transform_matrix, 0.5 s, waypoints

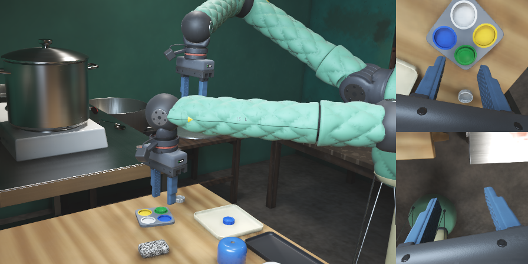R 650 -498 226, 2 0 -100, 0 -100 0, 59. L 889 -345 49, -3 -2 -100, 2 -100 1, 44. Camera 1543 400 507, -69 -67 -29, -71 71 4
right matrix: 1.000 -0.001 0.024 0.650 -0.001 -1.000 -0.001 -0.498 0.024 0.001 -1.000 0.226; gripper: 0.059
left matrix: 0.999 0.023 -0.026 0.889 0.022 -1.000 -0.016 -0.345 -0.026 0.015 -1.000 0.049; gripper: 0.044

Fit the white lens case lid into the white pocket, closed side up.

right matrix: 0.992 -0.002 0.122 0.777 -0.002 -1.000 0.001 -0.396 0.122 -0.001 -0.992 0.109; gripper: 0.044
left matrix: 0.889 0.322 -0.325 0.846 0.216 -0.922 -0.321 -0.194 -0.403 0.216 -0.889 0.170
